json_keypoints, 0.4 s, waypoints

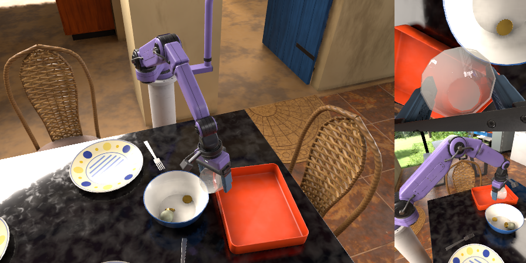R 614 32 141, 9 14 -99, -87 -48 -15, 77. Camera 1215 -226 918, -71 23 -66, 31 95 0
{"arm": {"points": [602.8, 15.3, 259.4, 655.8, 55.2, 148.2, 571.7, 9.1, 133.9]}}

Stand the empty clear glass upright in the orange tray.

{"arm": {"points": [599.0, 100.7, 238.4, 670.4, 99.3, 132.6, 600.7, 48.3, 122.0]}}
